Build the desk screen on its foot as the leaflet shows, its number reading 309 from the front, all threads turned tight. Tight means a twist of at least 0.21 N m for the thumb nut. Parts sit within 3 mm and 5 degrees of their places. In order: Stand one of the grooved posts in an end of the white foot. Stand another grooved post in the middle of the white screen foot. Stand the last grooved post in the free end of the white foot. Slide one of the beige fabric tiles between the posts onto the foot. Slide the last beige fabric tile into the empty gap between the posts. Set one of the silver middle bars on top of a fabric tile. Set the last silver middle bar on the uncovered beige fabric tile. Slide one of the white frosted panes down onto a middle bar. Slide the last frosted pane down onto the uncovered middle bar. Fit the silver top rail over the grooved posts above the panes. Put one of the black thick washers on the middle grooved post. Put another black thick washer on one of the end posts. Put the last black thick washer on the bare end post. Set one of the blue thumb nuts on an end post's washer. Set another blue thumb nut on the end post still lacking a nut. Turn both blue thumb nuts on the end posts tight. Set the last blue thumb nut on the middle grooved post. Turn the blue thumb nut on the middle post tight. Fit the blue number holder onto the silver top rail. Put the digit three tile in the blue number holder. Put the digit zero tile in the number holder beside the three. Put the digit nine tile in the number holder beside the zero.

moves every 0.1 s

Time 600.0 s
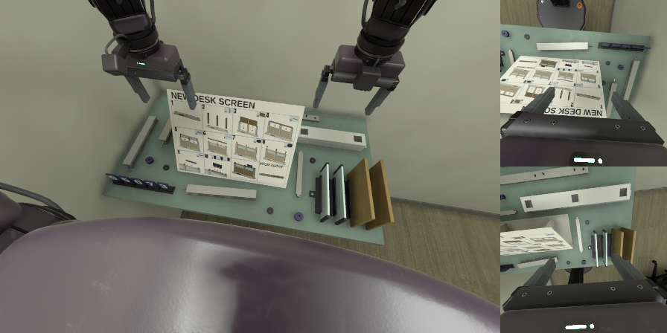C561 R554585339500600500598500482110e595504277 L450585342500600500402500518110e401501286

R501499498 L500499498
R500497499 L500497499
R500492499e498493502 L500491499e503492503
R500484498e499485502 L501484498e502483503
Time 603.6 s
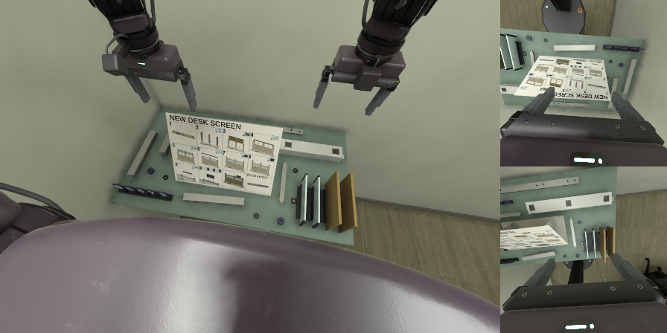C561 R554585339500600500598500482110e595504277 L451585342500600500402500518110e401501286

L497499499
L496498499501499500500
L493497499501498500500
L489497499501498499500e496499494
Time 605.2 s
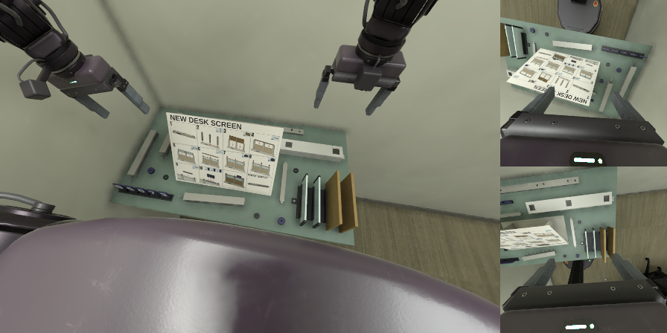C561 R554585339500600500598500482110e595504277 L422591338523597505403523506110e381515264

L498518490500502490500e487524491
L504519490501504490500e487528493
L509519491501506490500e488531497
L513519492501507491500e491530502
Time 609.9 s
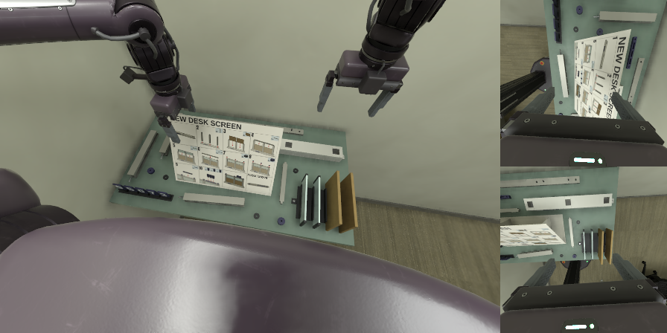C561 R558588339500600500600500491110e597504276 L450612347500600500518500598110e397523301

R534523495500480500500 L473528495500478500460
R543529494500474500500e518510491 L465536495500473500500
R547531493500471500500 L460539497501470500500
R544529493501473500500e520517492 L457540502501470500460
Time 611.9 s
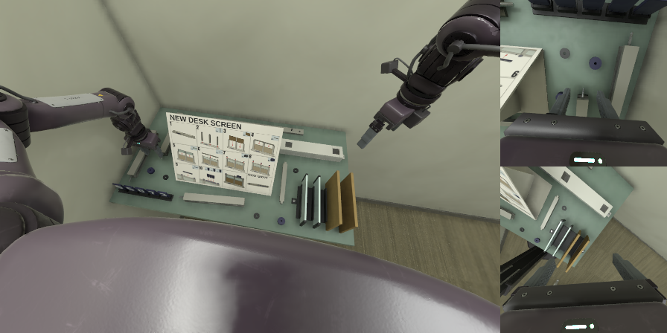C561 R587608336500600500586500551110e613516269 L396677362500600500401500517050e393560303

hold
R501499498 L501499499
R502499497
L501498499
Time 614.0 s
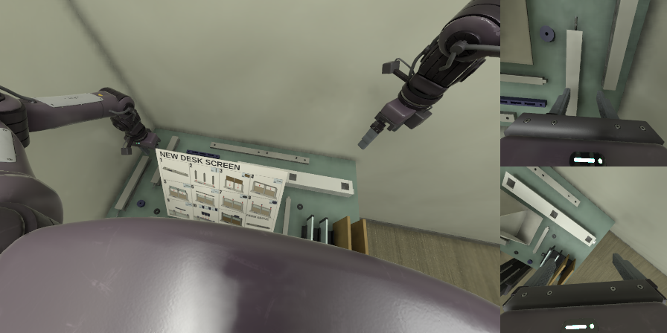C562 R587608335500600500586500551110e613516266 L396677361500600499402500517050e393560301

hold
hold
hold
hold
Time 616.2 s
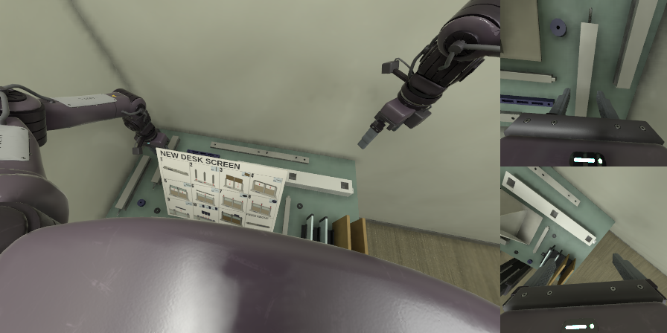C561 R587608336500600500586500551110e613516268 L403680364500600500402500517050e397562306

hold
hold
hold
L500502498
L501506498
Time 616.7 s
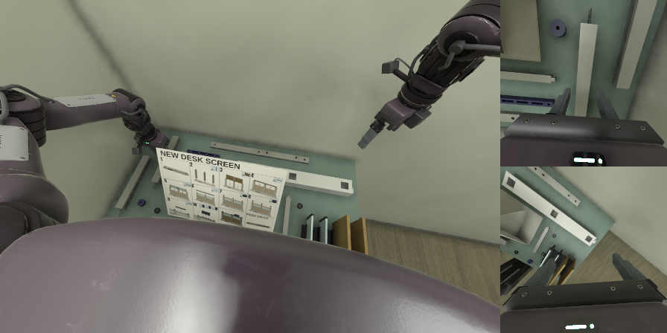C561 R587608336500600500586500551110e613516268 L403680364500600500401500517050e397562306

L501511498
L501516499
L501520498
L501520498
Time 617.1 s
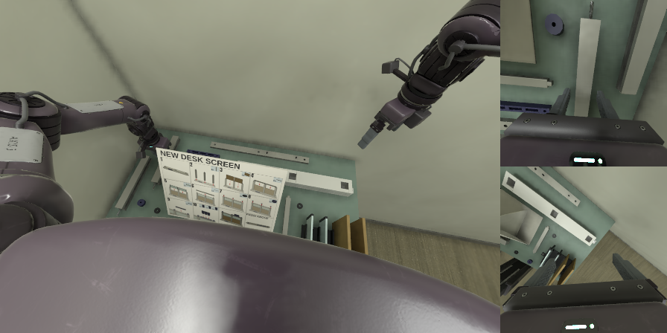C561 R587608336500600500586500551110e613516268 L403687364500600499402500517050e400567307

L500515498
L501510499501501500460
L500506499501500500460
L500503498500500500460
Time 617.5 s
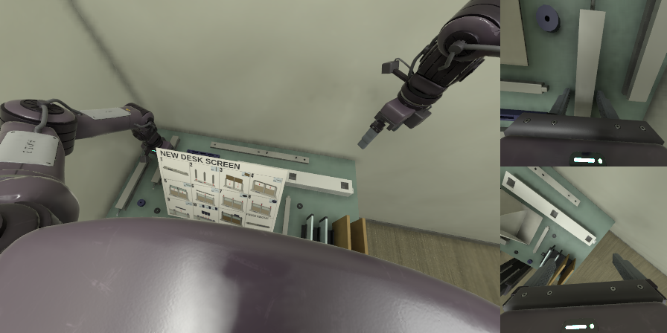C561 R587608336500600500586500551110e613516268 L403692364500600500402500518050e403571308

hold
hold
L501498499501500500463
hold
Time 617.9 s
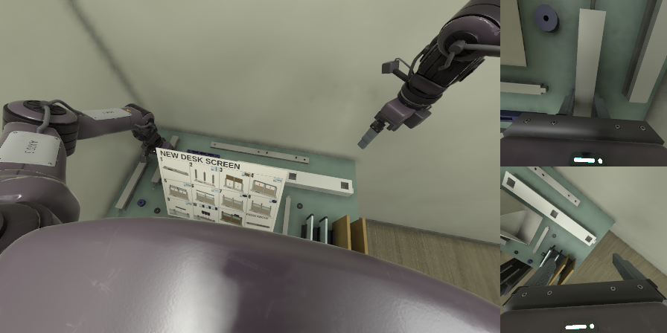C561 R587608336500600500586500551110e613516268 L403693364500600500402500518030e403571308

hold
hold
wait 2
L503495499500503500500
L507491498500506499500
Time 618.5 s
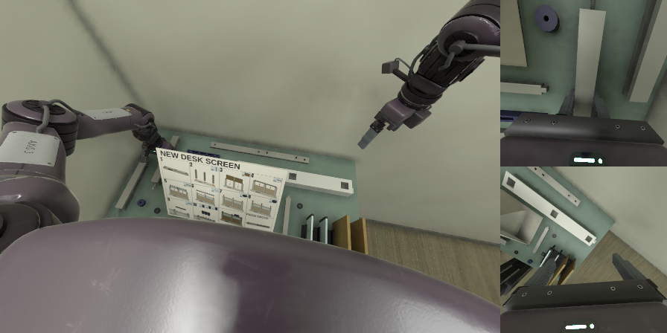C561 R587608336500600500586500551110e613516268 L404693364500600500402500520030e403571308

L513483497500512498500
L519476496500518497500e495481502
L524470495500522496500e495476503
L527467495500525495500e495478502
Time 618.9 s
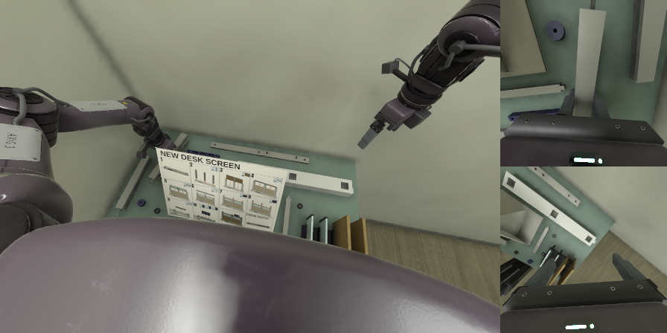C561 R587608336500600500586500551110e613516268 L411684363505600500410504544030e399563308

L527467495501527495500e493485499
L528467496501527495500e494488496
L528467496502526495500e496486499
L527467496502526495500
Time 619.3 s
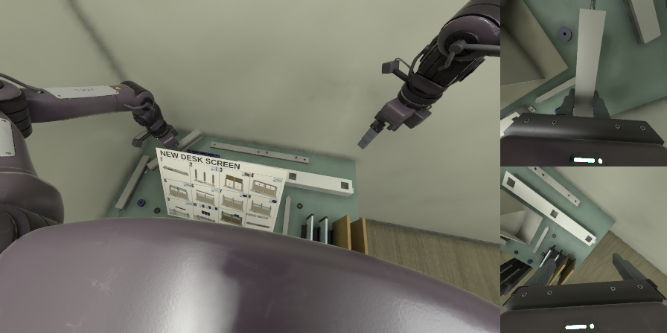C561 R587608336500600500586500551110e613516268 L423670362511599498436509576030e395555305

L527467495502527495500
L528466496503526495500
L528467496504526495500
L528468496504526495500
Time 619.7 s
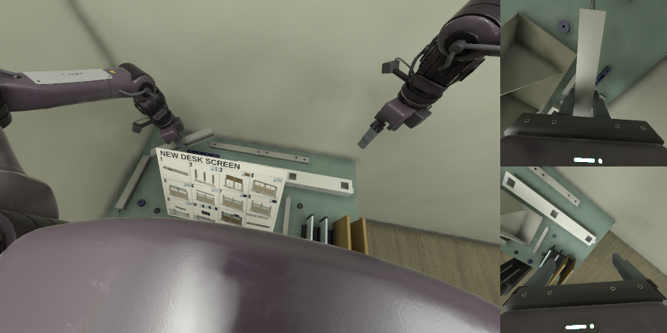C561 R587608336500600500586500551110e613516268 L435655361518598497472508596030e393548304

L527469495504526494500
L525471494504526494500
L523474494505526494500e503487502
L522476493506525494500
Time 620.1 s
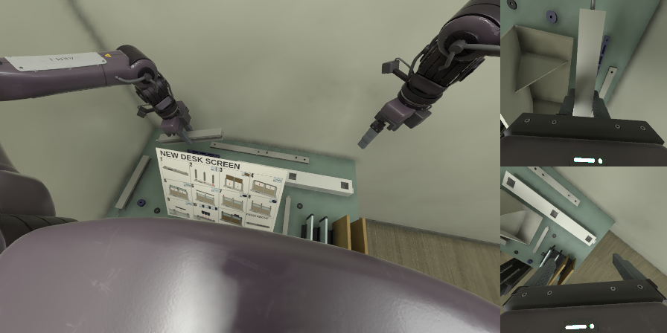C561 R587608336500600500586500551110e613516268 L445645359524597496508503600030e393543304

L522477493506525494500
L521478493507525495500
L522477493507526494500
L521477492507525494500
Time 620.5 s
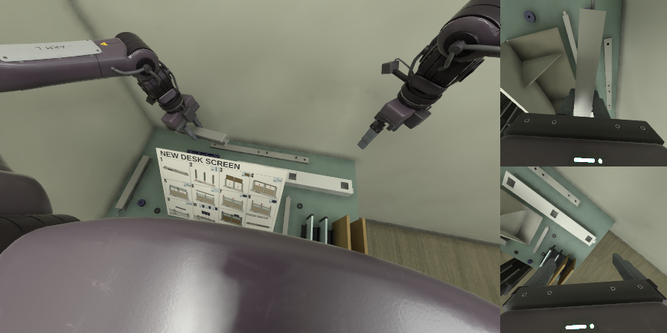C561 R587608336500600500586500551110e613516268 L456634357531595494550489586030e393540303

L521478493508525494500
L521478493508525494500e504490502
L521478493509524494500e505489502
L522478493509524493500e505490502
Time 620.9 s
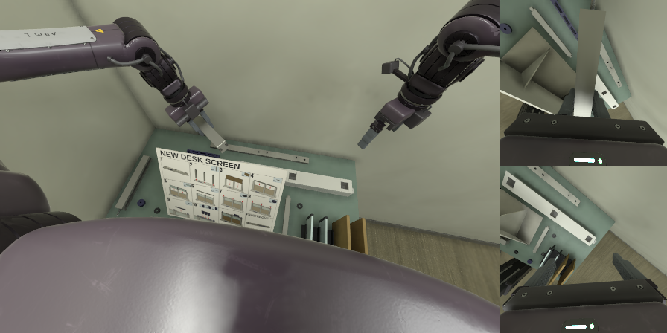C561 R587608336500600500586500551110e613516268 L465625354537593494576474559030e393536302

L521478493509525493500
L521478492510524493500
L521477492511524493500
L521477493511524493500
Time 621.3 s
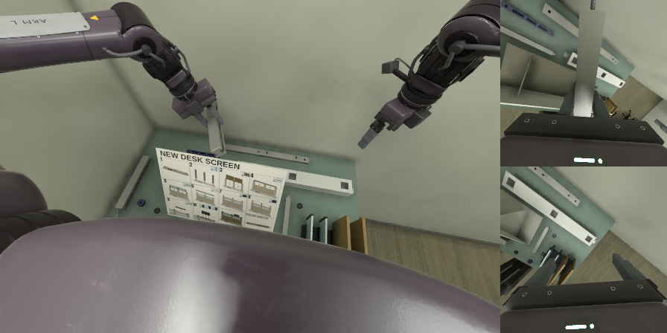C561 R587608336500600500586500551110e613516268 L474615352544590492588459522030e394532302

L521477493511523493500
L521478493511523493500
L521480493512523493500
L521483492512523493500e507491503
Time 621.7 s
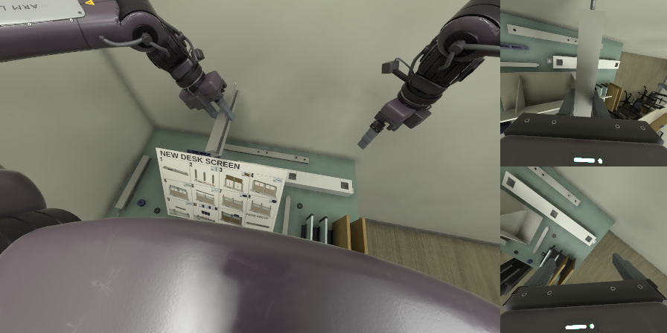C561 R587608336500600500586500551110e612516268 L484606349550586491584450482030e395530302

L521489492513523493500
L522494492513522493500
L523497491513522493500
L522499491514522492500
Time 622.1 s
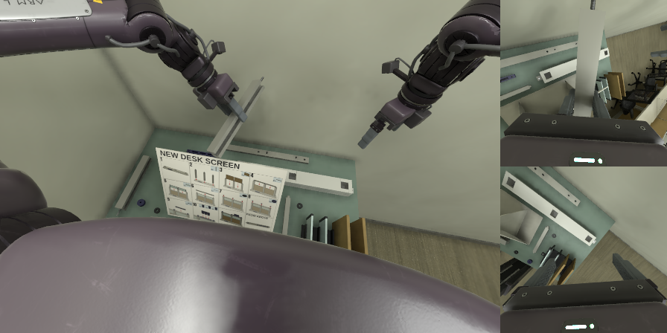C561 R587608336500600500586500551110e612516268 L494603346555583490566449445030e398527304

R498499499500496501500 L522500491514521492500
R495497498501491503500 L522500491514521492500
R491495498502484505500 L522500490515521492500
R487493497503477507500e506506496 L522500490516520492500e511497508
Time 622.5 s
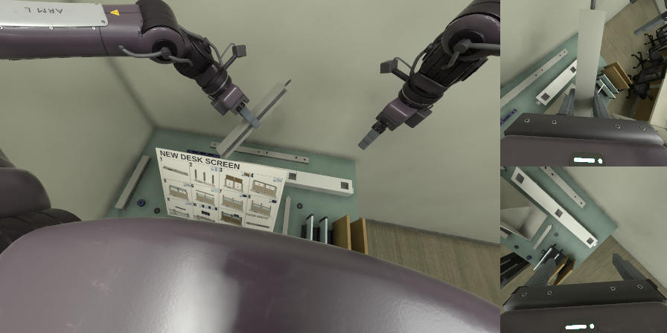C561 R586607336497600501581502559110e613516267 L502604344560579489541457420030e400528306

R484491497504471509500e508508494 L522500491516520493500
R483490497506467510500e507506493 L522499491516520493500
R482489497508465510500e508509493 L522500491516520492500
R481489497509465510460 L521502491516519492500
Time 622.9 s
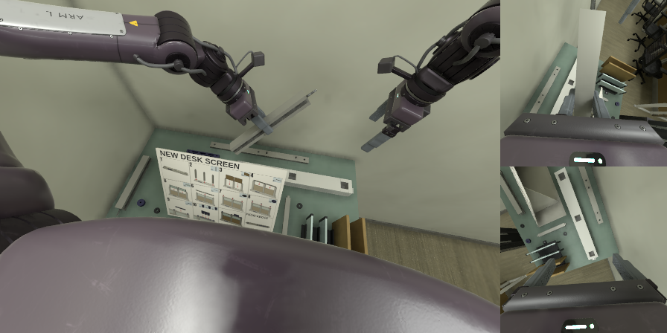C561 R579603335482598503545505589110e618519263 L513604340565575489509477403030e405527310

R481489498511466510460 L518509493514516493500
R480488498512467509460e508511494 L515517494512513494500
R480489497514467509500e507511494 L509526495508509496500
R481489497515467509460 L504531497504505498500
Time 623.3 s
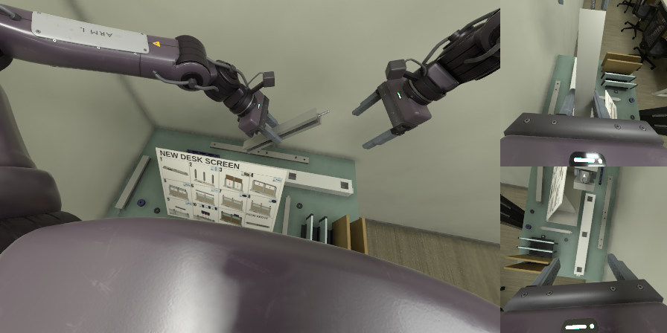C561 R569598334464593507489489599085e621523259 L521612338569571487484498401030e410530314

R481488498517468508471 L501526499502502499500e504522508
R481488497518469508500 L499517499
R480488496519470508500 L497507499
R480488497520470508500
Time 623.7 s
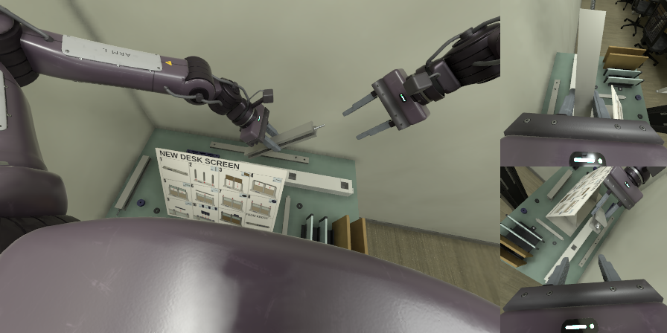C561 R562594334450586509453464580056e624526254 L521621338569571487482500402030e411536316

R481489497521471507500
R482489497523472507500
R484489498522476507500e502503495
R486490498519480506500
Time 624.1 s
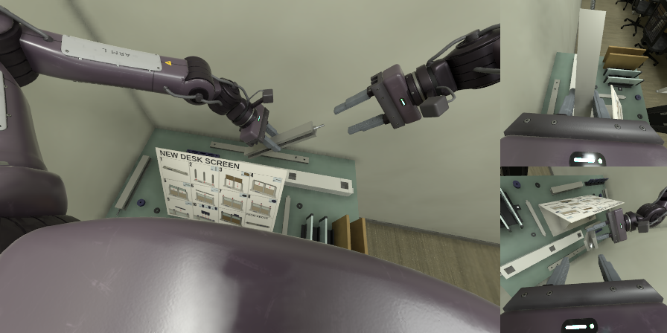C561 R554589333435575512431435533056e626528251 L521621338569571487482500402030e411536316

R490493498514486504500
R493496498508492502500
R496497498504496501500
L499499499
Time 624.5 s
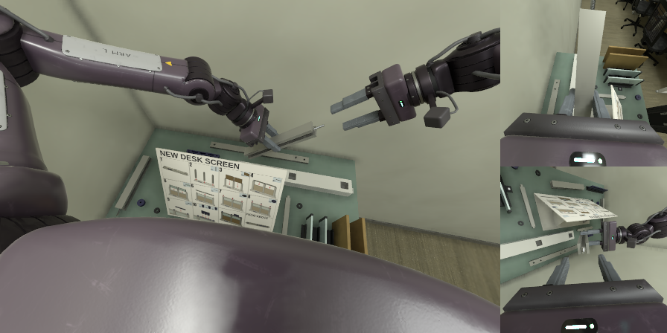C561 R551587333430571512430429512056e626529250 L521621338569571487482500402030e411536316

hold
hold
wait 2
R498499499 L498499499
R497499499 L497499499
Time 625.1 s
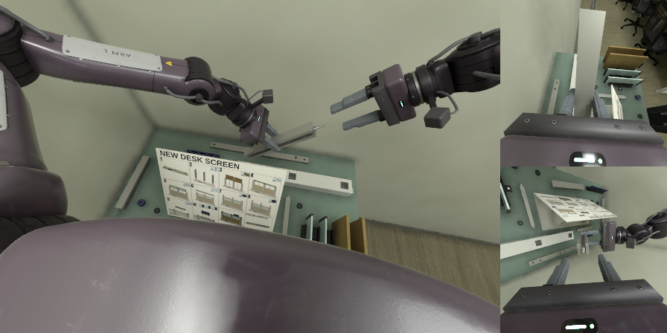C561 R551587333430571512431429512056e626529250 L521621338569571487482500402030e411536316

hold
R498499498
hold
hold
R497502499
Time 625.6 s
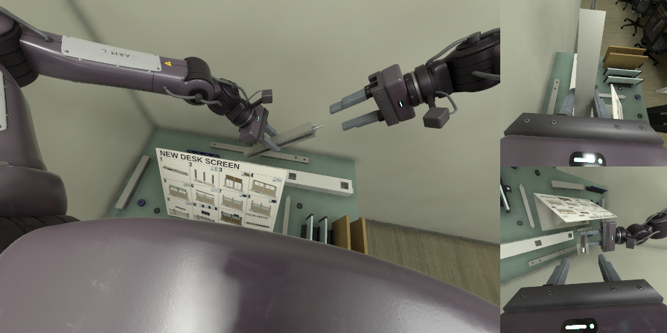C561 R550587333430571512431429512056e626529250 L521621338569571487482500402030e410536316

R493506500
R487512501500501500500
R482516501
R479520502
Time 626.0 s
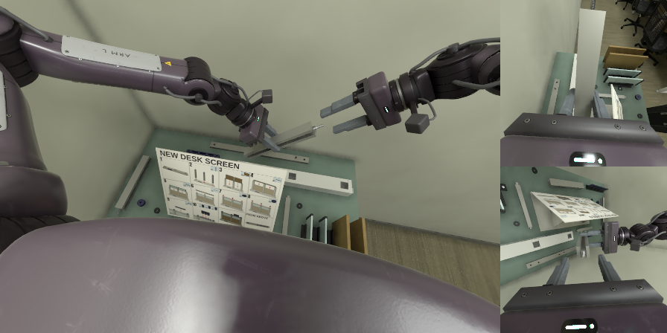C561 R545592334430571513431429513056e626530253 L521621338569571487482500402030e410536316

R478522503
R479521502
R481518502
R484514501
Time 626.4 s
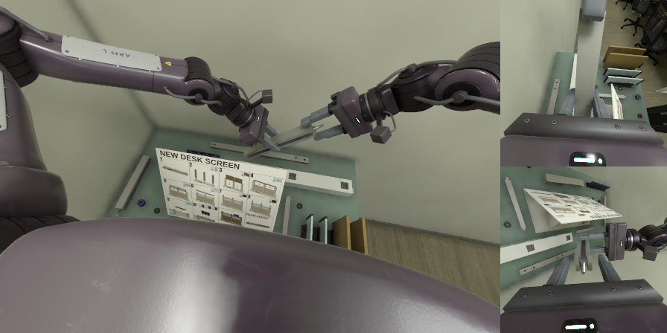C561 R537601335430571513431429513056e623532260 L521621338569571487482500402030e411536316

R488510500500500501460
R493506500500500501460
R496502499501500500460
hold
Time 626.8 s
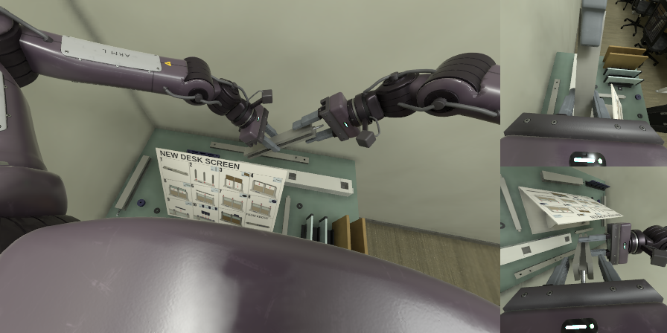C561 R533604336430570513431429513056e622533263 L521621338569571487482500402030e410536316

hold
R500499499500500500460
R499499499500500500470
hold
hold
